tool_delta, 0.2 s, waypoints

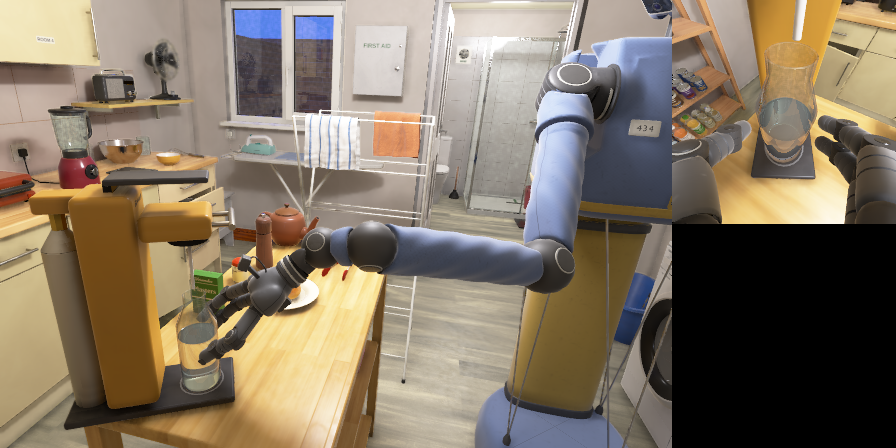R -217 456 632, -77 61 -20, -25 1 97, 87, tips 0 -55 177, 15 54 178, -15 54 178. Camera 572, 1 34 94, 100 -3 0

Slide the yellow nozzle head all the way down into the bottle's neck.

R505492408501499499462t500521500i500479500m500479500
